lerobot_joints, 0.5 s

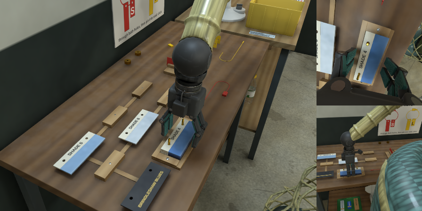R joints 121 0 57 111 -68 -52 5, 537 197 38, 2 0 -100, -100 0 -2, 77. Torso joints 555. Camera 340 752 580, 35 -71 -61, -89 -46 3
{"j1.pos": 121.0, "j2.pos": -0.1, "j3.pos": 57.5, "j4.pos": 111.4, "j5.pos": -68.2, "j6.pos": -52.1, "j7.pos": 5.2, "grip.pos": 68, "t1.pos": 555.5}

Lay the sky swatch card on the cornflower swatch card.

{"j1.pos": 121.6, "j2.pos": -0.3, "j3.pos": 59.2, "j4.pos": 107.8, "j5.pos": -64.8, "j6.pos": -55.0, "j7.pos": 1.5, "grip.pos": 68, "t1.pos": 555.4}
